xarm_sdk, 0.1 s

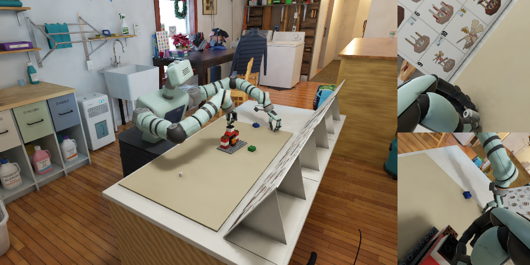R 532 37 935, -1 0 -100, 12 99 0, 0, tips 14 34 91, 16 43 92, 5 37 63. L 673 338 827, 0 0 -100, -99 14 0, 8, tips 13 -28 104, 21 -48 105, 5 -48 105. Base. Camera 1092 -1085 1459, -52 75 -41, 83 56 -2
right.set_servo_cartesian([531.8, 37.2, 934.8, -179.9, -0.5, 173.0])
right.set_gripper_position(0)
right.move_thumb(14.1, 33.8, 90.8)
right.move_index(15.9, 43.3, 91.8)
right.move_middle(5.4, 36.7, 62.8)
left.set_servo_cartesian([673.4, 337.9, 827.5, 180.0, 0.1, -97.9])
left.set_gripper_position(83)
left.move_thumb(13.1, -27.6, 104.5)
left.move_index(20.6, -48.1, 105.3)
left.move_middle(5.0, -48.0, 105.2)
base.move(0.0, 0.0, 0.0)

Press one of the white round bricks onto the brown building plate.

right.set_servo_cartesian([531.0, 38.1, 955.1, -179.9, -0.4, 173.0])
right.move_thumb(15.1, 37.8, 87.8)
right.move_index(16.9, 38.3, 88.8)
right.move_middle(5.4, 36.7, 61.8)
left.set_servo_cartesian([672.4, 338.6, 827.6, 180.1, 0.2, -97.9])
left.set_gripper_position(0)
left.move_thumb(14.1, -44.6, 98.4)
left.move_index(18.6, -40.1, 102.3)
left.move_middle(5.0, -40.0, 101.2)
base.move(0.1, -0.2, 0.0)
